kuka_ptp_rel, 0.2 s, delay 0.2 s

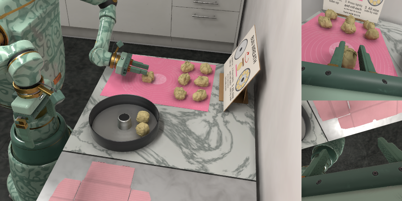R joints 16 114 -4 122 144 -99 58, 342 -418 308, 0 0 -100, 0 -100 0, 110. L joints 47 53 -103 120 -15 -102 -34, 437 245 60, 97 9 -21, 10 -100 0, 30. Torso joints 334. Base. Camera 794 -999 964, -20 74 -64, 97 26 0

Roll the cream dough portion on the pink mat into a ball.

R: PTP_REL {A1 -0.33, A2 0.02, A3 0.26, A4 -0.09, A5 -0.01, A6 0.04, A7 0.00}
L: PTP_REL {A1 0.34, A2 1.09, A3 -0.35, A4 -0.69, A5 -0.94, A6 1.61, A7 0.66}
